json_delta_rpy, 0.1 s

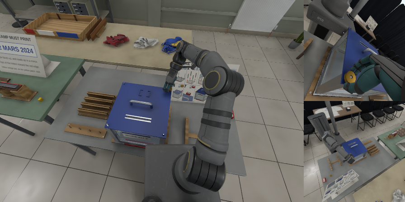R 474 59 262, 0 1 -100, -79 62 1, 31, tips 13 17 104, 18 61 105, 3 61 105. Base. Head 0 56. Camera 11 159 818, 56 0 -83, 0 -100 0

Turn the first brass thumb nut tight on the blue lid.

{}
